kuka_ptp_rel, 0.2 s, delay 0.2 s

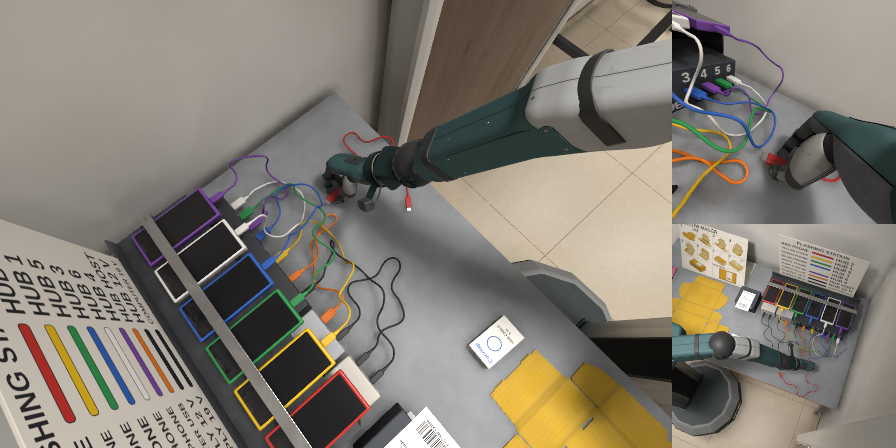R joints -27 82 67 -11 33, 671 340 15, 0 37 -93, 100 1 0, 4, tips 15 33 124, 16 61 125, 7 44 66. Torso joints 815. Base. Camera 418 501 719, 27 -16 -95, -64 -77 -5

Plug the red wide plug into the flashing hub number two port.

PTP_REL {A1 0.36, A2 2.16, A3 1.40, A4 -9.51, A5 9.72}
GRIP(0.0)
